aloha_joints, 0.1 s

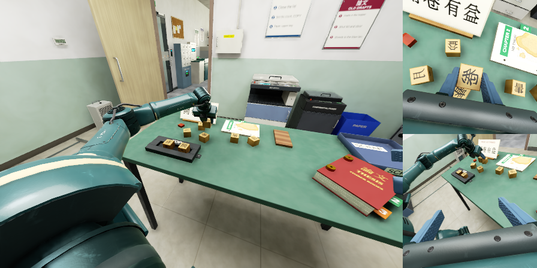R joints 56 35 -17 119 -79 85 -3, 399 -82 293, 14 87 -46, 97 -21 -11, 110. L joints 82 59 -76 79 -121 70 47, 624 460 110, 54 24 -81, 42 -91 1, 42. Torso joints 352. Base. Camera 97 58 442, 65 55 -53, 65 -76 0
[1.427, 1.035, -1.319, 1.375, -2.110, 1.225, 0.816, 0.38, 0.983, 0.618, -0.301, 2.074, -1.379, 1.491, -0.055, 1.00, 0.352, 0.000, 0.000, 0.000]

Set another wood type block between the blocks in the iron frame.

[1.427, 1.035, -1.319, 1.377, -2.111, 1.225, 0.817, 0.29, 0.983, 0.618, -0.300, 2.075, -1.379, 1.491, -0.055, 1.00, 0.352, 0.024, 0.031, 0.000]
